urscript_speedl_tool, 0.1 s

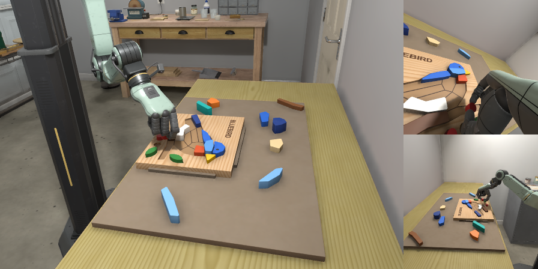R -125 441 822, 3 100 -3, 62 -4 -79, 7, tips 22 37 128, 24 72 131, 8 54 76, -13 51 67. Base. Camera 509, -2 47 88, 100 4 0

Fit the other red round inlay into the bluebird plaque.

speedl(in_tool([-0.032, -0.070, 0.012, 0.00, 0.01, -0.08]), a=5)
rq_move(255)
set_thumb([0.000, 0.000, 0.000])
set_index([0.000, 0.000, 0.000])
set_middle([0.000, 0.000, 0.000])
set_ring([0.000, 0.000, 0.000])
set_base([0.000, 0.000, 0.00])
